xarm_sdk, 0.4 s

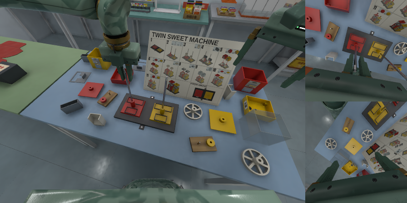R 420 -289 303, -1 1 -100, 75 67 0, 110. L 495 97 213, -1 1 -100, -18 -98 0, 17. Base. Head 0 54. Camera 177 0 494, 59 0 -81, 0 -100 0
right.set_servo_cartesian([419.7, -288.7, 302.9, -179.9, -0.5, 131.8])
right.set_gripper_position(850)
left.set_servo_cartesian([495.0, 96.7, 213.4, -179.7, 0.4, -10.5])
left.set_gripper_position(134)
base.move(0.0, 0.0, 0.0)
head.move(0.1, 53.9)

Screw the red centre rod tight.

right.set_servo_cartesian([419.6, -288.6, 302.9, -179.9, -0.5, 131.8])
left.set_servo_cartesian([495.0, 97.1, 212.6, -179.5, -0.2, 44.1])
base.move(-0.1, 0.0, 0.0)
